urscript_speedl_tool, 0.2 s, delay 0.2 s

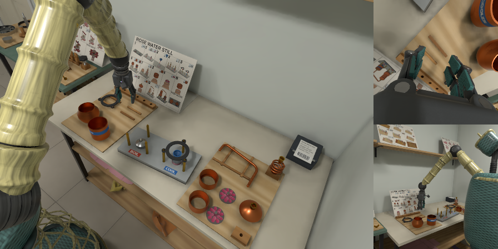R -265 786 923, 0 100 0, -100 0 5, 57. Base. Camera 913, 4 72 69, 100 -5 0

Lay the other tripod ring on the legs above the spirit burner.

speedl(in_tool([-0.148, 0.170, 0.031, 0.02, 0.02, 0.04]), a=5)
rq_move(116)
set_base([0.000, 0.000, 0.00])
